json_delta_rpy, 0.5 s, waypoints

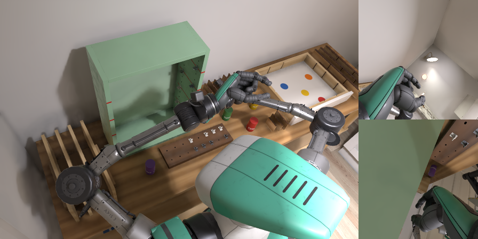R 495 -68 281, 17 89 43, -12 45 -88, 9, tips 15 30 124, 15 64 126, 6 43 74, -10 40 66, -21 39 60. L 281 -159 574, -63 -77 11, -76 58 -30, 9, tips 15 -30 124, 15 -65 125, 7 -43 74, -10 -40 66, -22 -39 59. Base. Camera -32 327 1126, 47 -34 -81, -46 -88 10

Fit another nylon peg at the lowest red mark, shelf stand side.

{"right": {"position": {"x": 15.3, "y": 30.5, "z": -52.2}, "rotation": {"roll": 7.0, "pitch": 28.4, "yaw": -16.0}, "index": {"index_x": -0.4, "index_y": 0.5, "index_z": -0.3}, "middle": {"middle_x": 0.0, "middle_y": -0.1, "middle_z": 0.0}, "ring": {"ring_x": 0.0, "ring_y": 0.0, "ring_z": -0.1}, "little": {"little_x": 0.3, "little_y": 0.0, "little_z": 0.1}}, "left": {"position": {"x": 0.1, "y": 0.0, "z": 0.0}, "grip": 0.10, "thumb": {"thumb_x": -0.1, "thumb_y": 0.2, "thumb_z": 0.0}, "index": {"index_x": -0.2, "index_y": 0.1, "index_z": -0.1}, "middle": {"middle_x": -0.1, "middle_y": -0.1, "middle_z": 0.2}, "ring": {"ring_x": -0.1, "ring_y": -0.5, "ring_z": -0.5}, "little": {"little_x": 0.2, "little_y": 0.0, "little_z": 0.0}}, "base": {"forward": 0.1, "left": 0.0, "turn_left": 0.0}}
